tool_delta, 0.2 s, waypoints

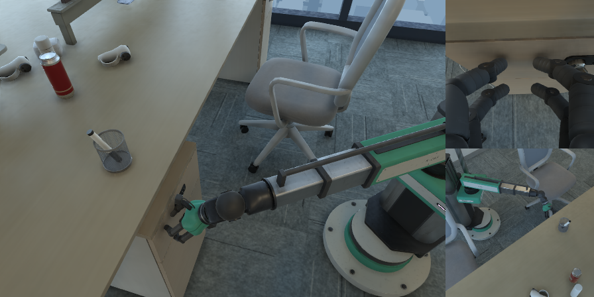R -150 814 444, -66 72 20, 28 0 96, 29, tips 19 -21 146, 18 23 147, -18 22 147, -18 -22 146. Camera 1428, -1 74 68, 100 1 0

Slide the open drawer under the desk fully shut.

R470502471501501499506t499495500i500503500m500505500r500495500
